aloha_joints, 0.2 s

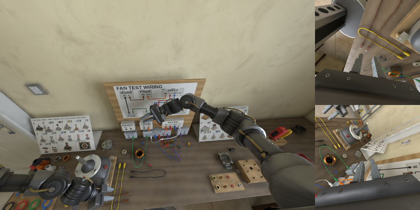R joints 63 22 -68 84 -48 14 157, 557 47 369, -4 89 -46, 26 45 85, 18. L joints 57 57 -124 123 -16 -28 51, 256 239 119, 4 -42 -90, 97 25 -8, 28. Torso joints 921. Base. Camera 135 -6 864, 74 -6 -67, -7 -100 0
[0.994, 0.994, -2.156, 2.143, -0.279, -0.484, 0.887, 0.25, 1.099, 0.385, -1.187, 1.468, -0.842, 0.241, 2.742, 0.16, 0.921, 0.000, 0.000, 0.000]

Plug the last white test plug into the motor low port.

[0.993, 0.996, -2.156, 2.143, -0.277, -0.484, 0.884, 0.25, 1.105, 0.389, -1.179, 1.488, -0.848, 0.232, 2.756, 0.16, 0.921, 0.000, 0.000, 0.000]
